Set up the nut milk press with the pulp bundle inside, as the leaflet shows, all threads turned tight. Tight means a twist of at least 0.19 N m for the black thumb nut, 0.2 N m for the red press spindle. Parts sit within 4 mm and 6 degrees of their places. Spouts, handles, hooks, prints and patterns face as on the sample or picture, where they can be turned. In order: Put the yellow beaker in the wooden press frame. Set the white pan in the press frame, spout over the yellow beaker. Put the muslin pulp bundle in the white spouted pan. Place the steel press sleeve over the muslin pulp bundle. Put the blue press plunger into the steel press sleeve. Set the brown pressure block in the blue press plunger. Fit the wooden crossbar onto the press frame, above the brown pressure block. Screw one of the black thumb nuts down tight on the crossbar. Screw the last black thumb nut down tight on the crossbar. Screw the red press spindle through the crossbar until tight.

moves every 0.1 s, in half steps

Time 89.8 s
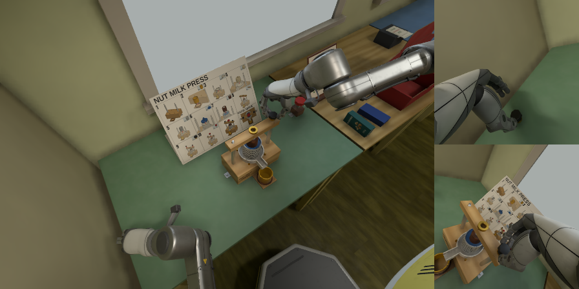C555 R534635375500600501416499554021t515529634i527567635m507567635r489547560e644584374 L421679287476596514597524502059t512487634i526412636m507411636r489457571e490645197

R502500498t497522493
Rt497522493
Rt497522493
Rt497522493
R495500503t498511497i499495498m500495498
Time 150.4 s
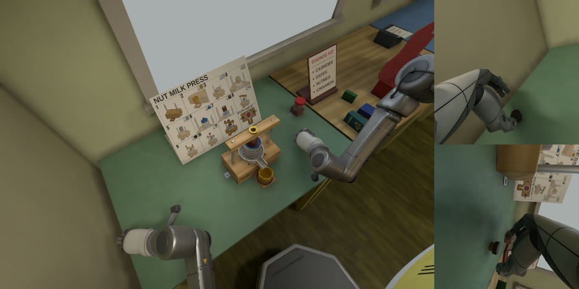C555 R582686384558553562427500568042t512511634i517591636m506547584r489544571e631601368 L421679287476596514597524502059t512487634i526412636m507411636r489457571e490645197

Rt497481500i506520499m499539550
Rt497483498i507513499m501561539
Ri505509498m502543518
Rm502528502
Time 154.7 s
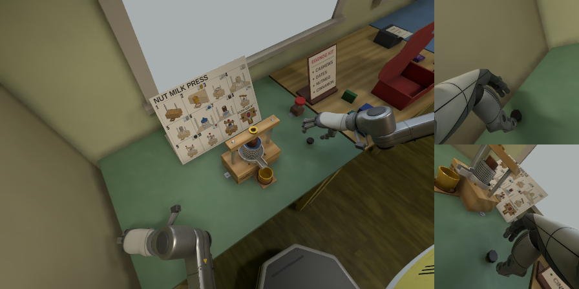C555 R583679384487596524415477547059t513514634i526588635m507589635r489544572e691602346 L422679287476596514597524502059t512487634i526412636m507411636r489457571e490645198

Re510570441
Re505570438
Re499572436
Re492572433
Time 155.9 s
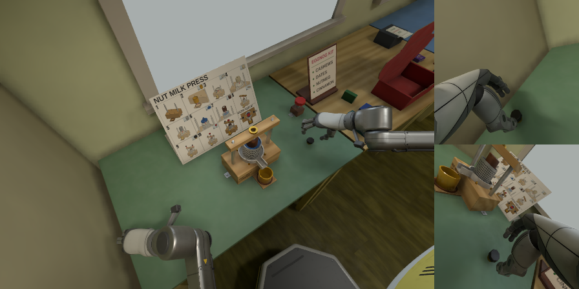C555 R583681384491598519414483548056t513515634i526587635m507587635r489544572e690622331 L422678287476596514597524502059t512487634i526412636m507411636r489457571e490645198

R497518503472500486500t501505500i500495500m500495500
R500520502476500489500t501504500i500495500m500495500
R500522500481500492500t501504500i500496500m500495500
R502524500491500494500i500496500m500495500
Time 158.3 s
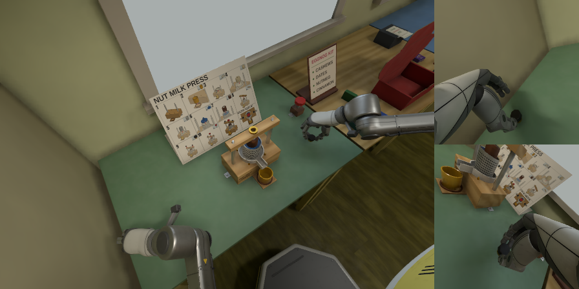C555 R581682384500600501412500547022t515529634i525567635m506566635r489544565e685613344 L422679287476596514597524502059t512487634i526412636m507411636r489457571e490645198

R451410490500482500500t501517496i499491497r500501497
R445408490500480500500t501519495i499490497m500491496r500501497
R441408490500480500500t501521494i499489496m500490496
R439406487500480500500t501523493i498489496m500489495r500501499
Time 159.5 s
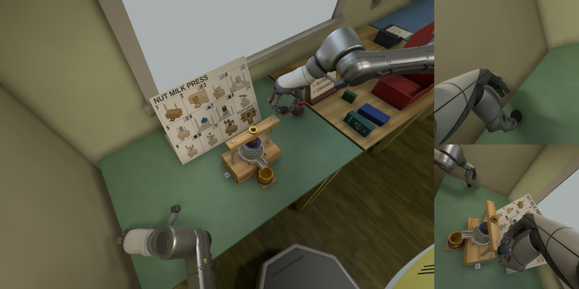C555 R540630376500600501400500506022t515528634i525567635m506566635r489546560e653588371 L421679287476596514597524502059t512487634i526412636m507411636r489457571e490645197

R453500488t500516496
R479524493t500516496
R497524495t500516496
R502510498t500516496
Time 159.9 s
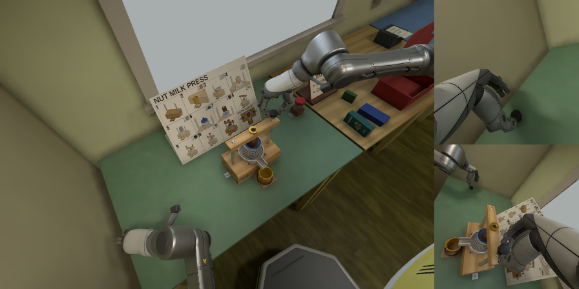C555 R533633375500600501400500503022t515528634i525567635m506566635r489546560e646590372 L421679287476596514597524502059t512487634i526412636m507411636r489457571e490645197

R504502499t500516496i499492498
Rt500516496
Rt500516496
Rt500516496
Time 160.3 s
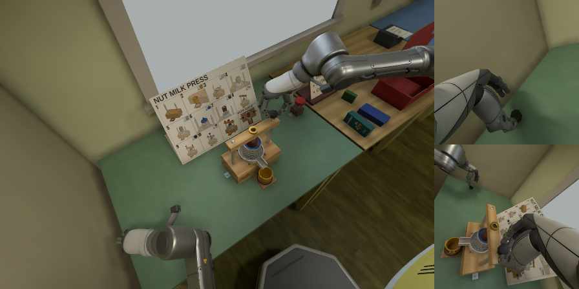C555 R533633375500600501400500503022t515528634i526567635m506566635r489546560e646590372 L421679287476596514597524502059t512487634i526412636m507411636r489457571e490645197

Rt500516496
Rt500516496
Rt499516496
R504498499t499516496
Rt499516496
Rt499516496
Rt499516496
Rt499516496
Rt499516496
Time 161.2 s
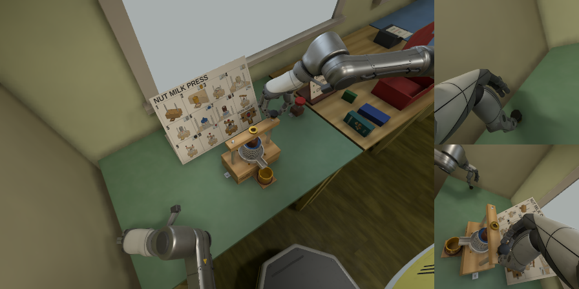C555 R534633375500600501400500503022t515528634i526567635m506566635r489546560e647590372 L421679287476596514597524502059t512487634i526412636m507411636r489457571e490645197

R502502500t499516496
R502504500t499516496
R502504500t499516496
R500504498t499516496
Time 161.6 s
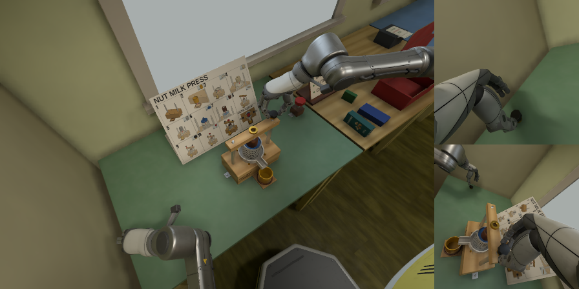C555 R534634375500600501400500503022t515528634i526567635m506566635r489546560e647591371 L421679287476596514597524502059t512487634i526412636m507411636r489457571e490645197

R500506498t499516496
R502506498t499516496
R502504498t499516496
R502504498t499516496
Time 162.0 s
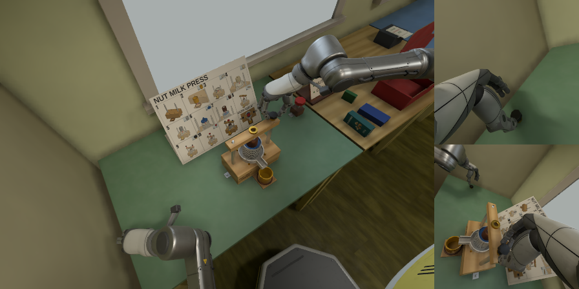C555 R533636375500600501400500503022t515528634i526567635m506566635r489546560e646592371 L421679286476596514597524502059t512487634i526412636m507411636r489457571e490645197

R502504498t499518495i499491497m500492497
R502502500500500500500t499516496i499492497m500493497
Rt499516496m500494498
Rt499519495i498492497m500493497
Rt499521494i498491497m500492497
Rt500523493i498489496m499491496
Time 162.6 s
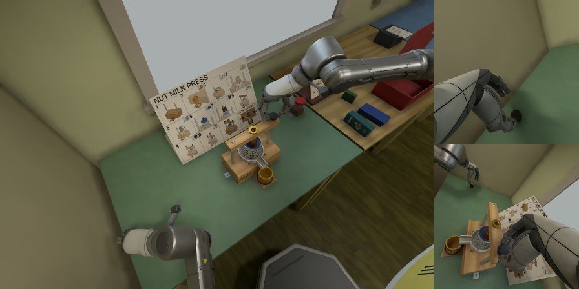C555 R534636375500600501400500503022t515528634i526566635m507566635r489546560e647592371 L421679287476596514597524502059t512487634i526412636m507411636r489457571e490645197

R502498500500508500500t499523493
R502500500500524500500t499523493
R502500500500536500500t499523493
R502500500500540500500t499523493
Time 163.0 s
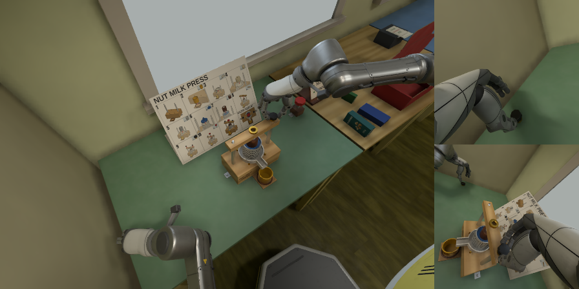C555 R534636375500600500402500518021t515528634i526566635m506565635r489546560e646595370 L421679287476596514597524502059t512487634i526412636m507411636r489457571e490645197

R502500500500540500500t499523493
R502500500500540500500t499523493
R502500500500540500500t499523493
R502500500502540500500t499523493
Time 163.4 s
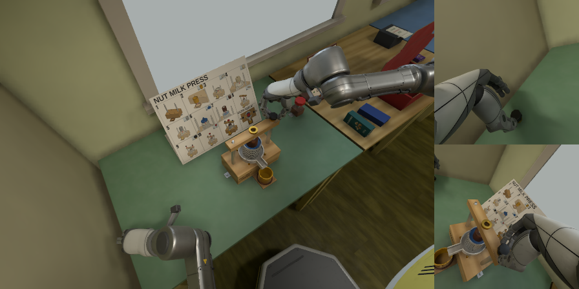C555 R534636375500600500411500545021t515528634i526566635m506565635r489546560e644601368 L421679287476596514597524502059t512487634i526412636m507411636r489457571e490645198

R504500501502540500500t499523493m500492497
R504500501500540498500t499523493
R502500500500540498500t499523493
R502500500500538500500t499523493e471514494
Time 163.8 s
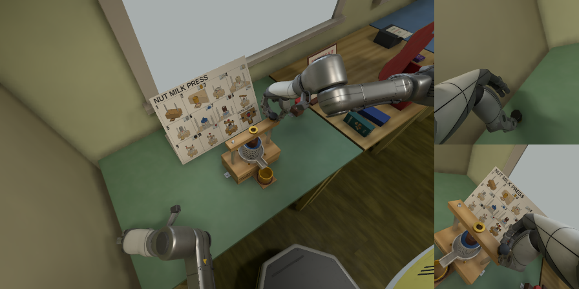C555 R534636375501600500428501569021t515528634i526566635m506565635r489546560e639606366 L421679286476596514597524502059t512487634i526412636m507411636r489457571e490645198

R504500501500538500500t499523493
R504500501500540500500t499523493
R502500498502532498500t499523493
Rt499523493
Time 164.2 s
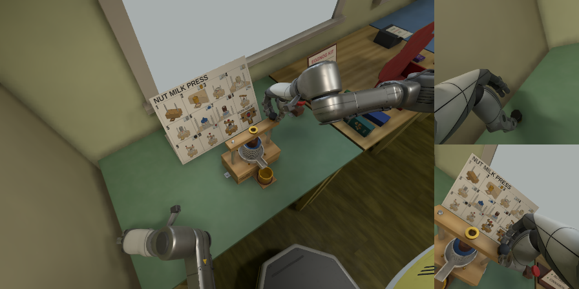C555 R534636375500600500448500586021t515528634i526566635m506565635r489546560e633609364 L421679286476596514597524502059t512487634i526412636m507411636r489457571e490645198

R502500500500504500500t499523493
Rt499523493
Rt499523493
R502498500t499523493
R502494500t499523493
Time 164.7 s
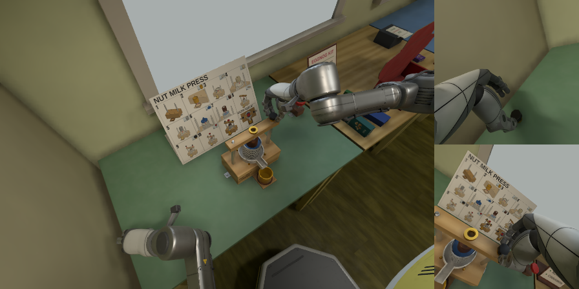C555 R534636375501600500450500587021t515528634i526566635m506565635r489546560e632609364 L421679286476596514597524502059t512487634i526412636m507411636r489457571e490645198

R502492500t499523493
Rt499523493
Rt499523493
Rt499523493
Rt499523493
R499496504t499512497i499495498m500496498
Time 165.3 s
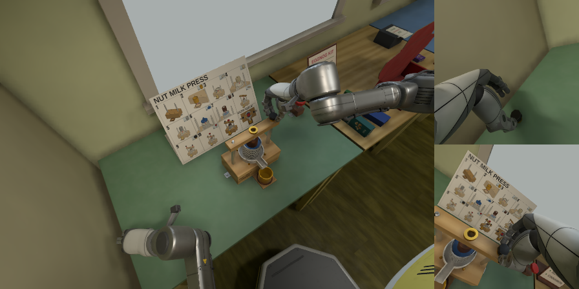C555 R534636375501600500450501587021t515528634i526566635m506565635r489546560e632609364 L421679287476596514597524502059t512487634i526412636m507411636r489457571e490645197

R491498514t500501500i500499500m500499500
R483498515500496500500t500501500i500501500m500501500
R478498508500490500500t501503500i500503501m500503501
R475500501500486500500t501506499i500503500
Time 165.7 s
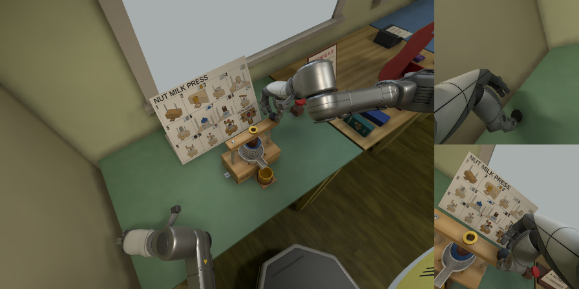C555 R531636377501600500447501585032t513517635i526566635m506566635r489546560e630608364 L422679286476596514597524502059t512487634i526412636m507411636r489457571e490645198

R473500500502486502500i500503500m500502500
R476500505502484502500t502508498i500506500m500506500r500500501
R481500512502484502500t501508498i500510500m500511500r500498505
R490500520500484500500t501506498i500511500m500512500r500499506
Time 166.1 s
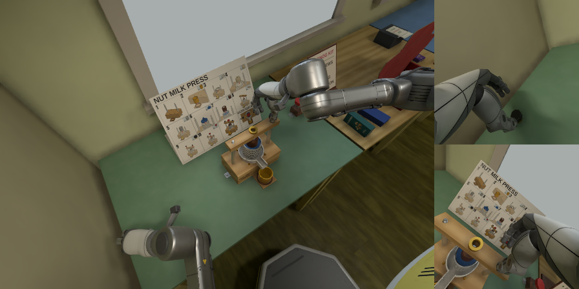C555 R526636377501600500439500579041t513515634i526573635m506572635r489546562e628607365 L421679286476596514597524502059t512487634i526412636m507411636r489457571e490645198

R497498526500484500500t501507499i500508501m500509500r500499506
R506498528502484500500t501506499r500499506e516482512
R517498526502484500500t500502500e524482511
R521498517500482502500t499497501r500499503
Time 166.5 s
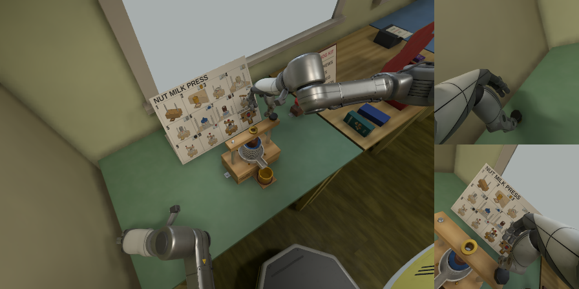C555 R525636382501600500431500573038t515527632i526581636m506581635r489544570e630604367 L421679287476596514597524502059t512487634i526412636m507411636r489457571e490645198

R523498507500484500500t499493502
R523500499500484500500t498491502r500500501
R522500492500484500500t498487502
R522500484500484500500t497484502
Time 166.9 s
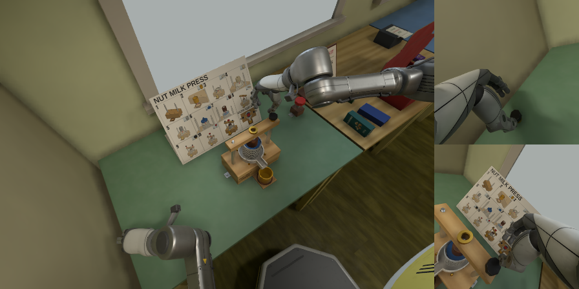C555 R528636383501600500424500565034t515531632i526581636m506581635r489544571e636602368 L421679287476596514597524502059t512487634i526412636m507411636r489457571e490645197

R521502476500484502500t497482502
R517502467500484502500t496479502
R509502459498484500500t496475502
R497500458498484500500t497482500
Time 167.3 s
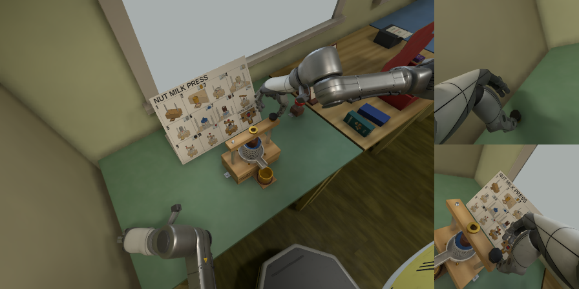C555 R532636379500600500417500556052t512513635i526581636m506581635r489544571e640602368 L422678287476596514597524502059t512487634i526412636m507411636r489457571e490645197

R490500471500486500500t500498500
R486500481500486500500t502509500
R483500484500486502500t502513500
R482498490500484502500
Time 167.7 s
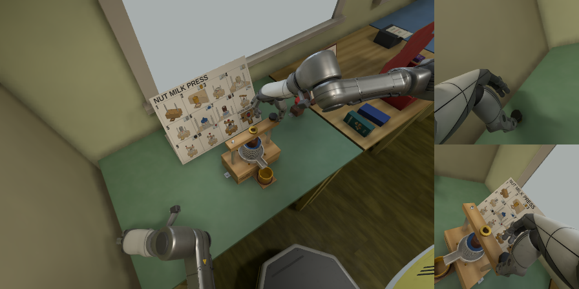C555 R528637374500600500412500547053t512512634i526581636m506581635r489544571e639602368 L421679287476596514597524502059t512487634i526412636m507411636r489457571e490645197

R481498494500484500500t502510499
R479498502500486500500t502512499
R481498512500486502500t502514499
R485498521502486502500t503516499
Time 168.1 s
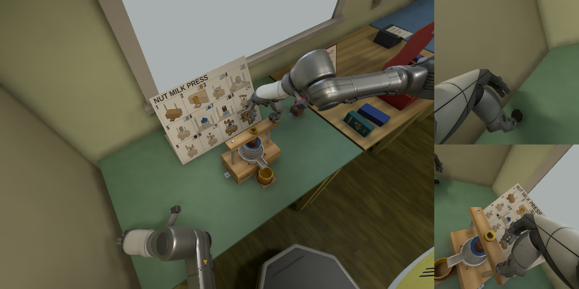C555 R524637372500600499407500537051t513514634i526581636m506581635r489544571e635600369 L421679286476596514597524502059t512487634i526412636m507411636r489457571e490645198

R495498532502484500500t502515499
R506500532500482500500
R512498521500484502500t500501500
R518496512502486502500t500497500
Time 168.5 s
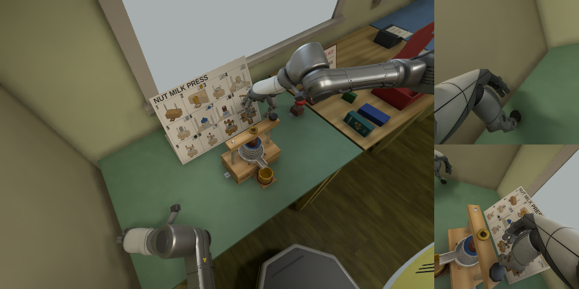C555 R523637378500600500404500527035t515530633i526581636m506581635r489544571e636597370 L421679287476596514597524502059t512487634i526412636m507411636r489457571e490645198

R522496505502486500500t499494501
R523498499500484500500t498491501
R526500495500484500500t498488502
R527502489498486500500t497483502
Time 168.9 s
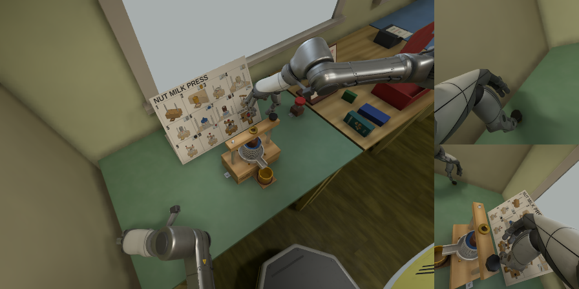C555 R526636379500600501401499516029t516536631i526581636m506581635r489544571e640594371 L421679286476596514597524502059t512487634i526412636m507411636r489457571e490645197

R529502480498486500500t496479503
R527502471498486500500t495474504e516492501
R523502460498486500500t494468504e512492502
R519502451498486498500t493462504
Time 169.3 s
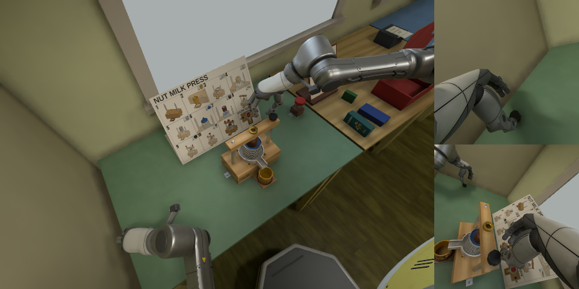C555 R528636378499600501400499506020t518545629i526581636m506581635r489544571e643592372 L421679287476596514597524502059t512487634i526412636m507411636r489457571e491645197

R516502452498486498500t492454504
R513506468500486498500t491449503
R502512488500488498500t492450501
R495514505498490500500t495465497
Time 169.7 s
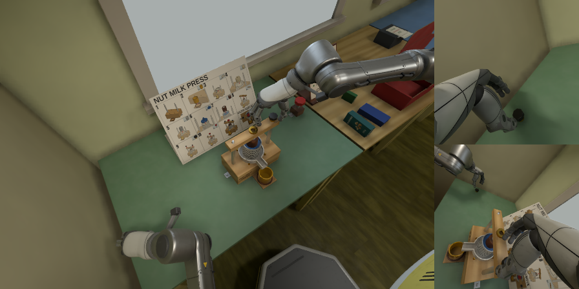C555 R529636369500600501400500496065t510500633i526581636m506581635r489544571e642591372 L422678285476596514597524502059t512487634i526412636m507411636r489457571e490645197

Rt502510501
Rt504525502
Rt504525502
Rt503518500
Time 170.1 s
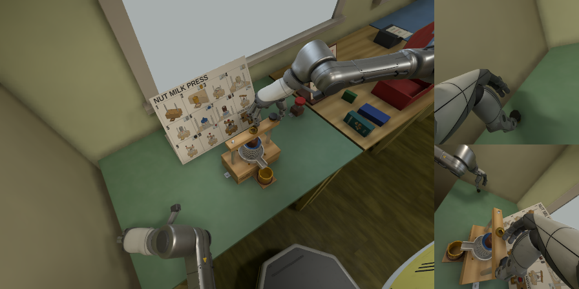C555 R528637370500600500400500493059t511506634i526581636m506581635r489544571e641591372 L421679287476596514597524502059t512487634i526412636m507411636r489457571e490645197

Rt503518499
Rt503517499
Rt503516499
R493496503t503516498
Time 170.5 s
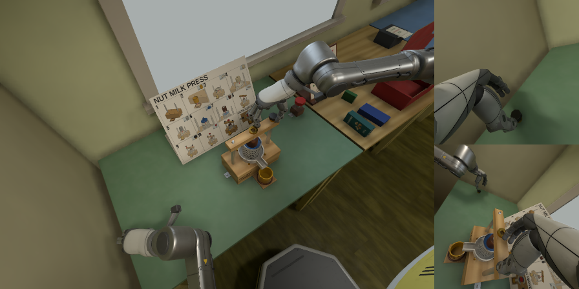C555 R528637369500600500400500494049t513516634i526581636m506581635r489544571e641592372 L422678286476596514597524502059t512487634i526412636m507411636r489457571e490645198

R491496506t503515498
R488496508
R488496510t501504500
R492498509t500498501
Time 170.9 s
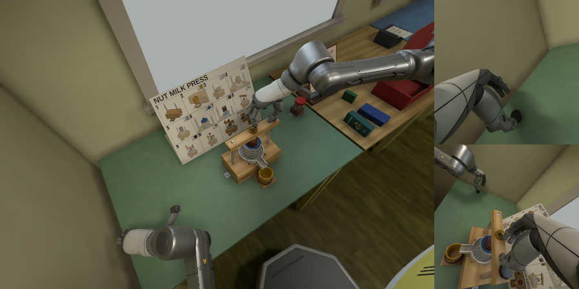C555 R525637370500600500400500494033t516532632i526581636m506581635r489544571e638591372 L421679287476596514597524502059t512487634i526412636m507411636r489457571e490645198

R495498505t499495501
R495496505t499493501
R496498507t498491501
R498498510t498491501
